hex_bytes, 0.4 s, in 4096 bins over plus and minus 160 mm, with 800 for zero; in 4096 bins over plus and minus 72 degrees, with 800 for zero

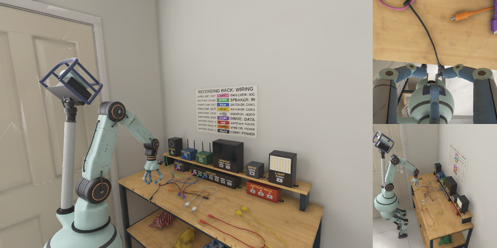R -246 544 1122, -4 99 -13, 42 -10 -90, 34, tips 0 -25 133, 22 12 133, -21 12 132. Base. Camera 628, -1 15 99, 100 5 0

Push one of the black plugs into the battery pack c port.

7C28879F28588128E9CD68008077F77F87FB8088087FB808800800800
